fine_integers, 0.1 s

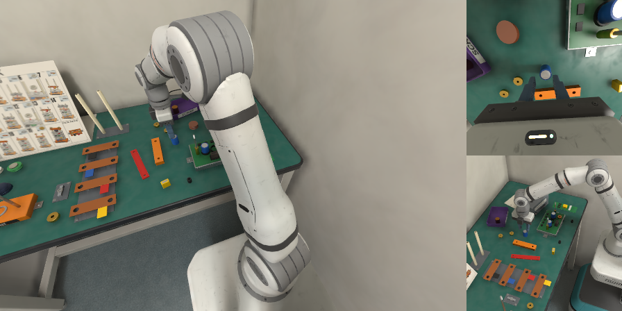R 579 169 63, 1 0 -100, -100 0 -1, 35. Camera -4 124 555, 60 -22 -77, -34 -94 0
57942,16938,6292,-22131,22221,-121,3533

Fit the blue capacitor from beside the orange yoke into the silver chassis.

57819,16886,5861,-22142,22227,-101,3533
